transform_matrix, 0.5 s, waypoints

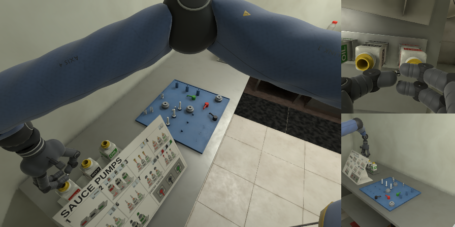R 906 159 163, 0 -1 -100, -5 100 -1, 0, tips 0 -13 159, 15 11 160, -15 8 160. Base. Camera 479 162 729, 35 -58 -74, -85 -52 1
matrix: -0.999 -0.052 -0.003 0.906 -0.052 0.999 -0.012 0.159 0.004 -0.012 -1.000 0.163; gripper: 0.000; thumb: 0.000 -0.013 0.159; index: 0.015 0.011 0.160; middle: -0.015 0.008 0.160
base: 0.000 0.000 0.000

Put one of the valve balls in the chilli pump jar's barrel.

matrix: -0.999 -0.052 0.006 0.911 -0.052 0.999 -0.011 0.191 -0.005 -0.012 -1.000 0.147; thumb: 0.000 -0.011 0.158; index: 0.015 0.008 0.159; middle: -0.015 0.009 0.160
